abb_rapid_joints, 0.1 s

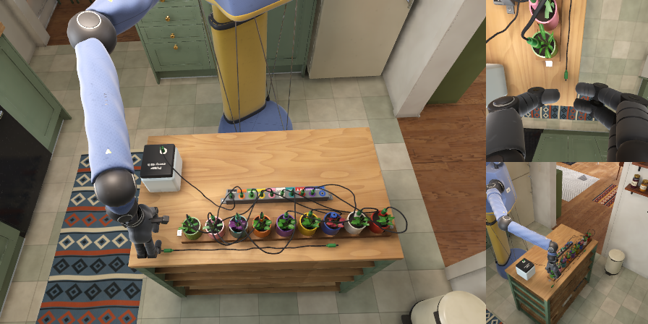R joints 95 63 -113 53 -75 15 112, 768 -852 1069, 1 4 -100, 87 -50 -1, 23, tips 0 -23 159, 15 23 160, -15 22 160. Torso joints 910. Base. Camera 1200 -734 2071, -45 23 -87, 52 85 -4
MoveAbsJ [94.7,62.5,-113.0,53.2,-75.2,14.9,112.1], vmax, fine, tool0;
g_MoveTo 23.0;
Set_thumb [0.0,-23.1,159.0];
Set_index [15.2,22.7,159.6];
Set_middle [-15.2,22.2,160.2];
Set_torso [910.3];
Set_base [0.0,0.0,0.0];

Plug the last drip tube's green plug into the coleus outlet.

MoveAbsJ [87.7,60.7,-112.1,51.6,-69.7,13.5,113.7], vmax, fine, tool0;
Set_index [15.2,22.8,159.7];
Set_middle [-15.2,22.3,160.2];
Set_torso [917.4];
Set_base [0.0,0.1,0.1];
